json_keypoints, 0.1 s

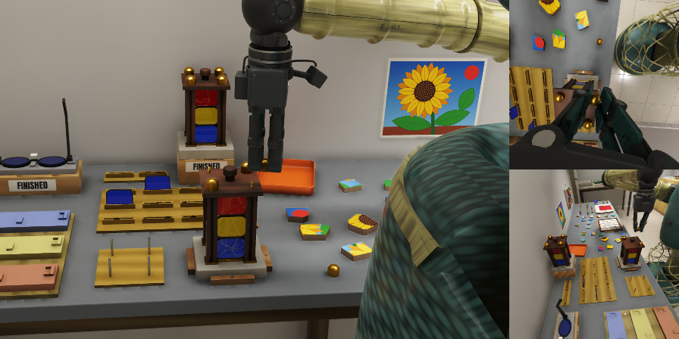R 512 179 1009, 0 0 -100, -97 26 0, 16. Base. Camera -481 383 1426, 90 -17 -40, -17 -98 3
{"arm": {"points": [512.3, 178.6, 1129.4, 529.7, 174.1, 1009.3, 494.5, 183.4, 1009.4]}, "base": [0.0, 0.0, 0.000]}

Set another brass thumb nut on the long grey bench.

{"arm": {"points": [501.6, 154.2, 1125.2, 511.3, 145.9, 1005.1, 489.6, 162.8, 1005.3]}, "base": [0.1, 0.0, 0.000]}
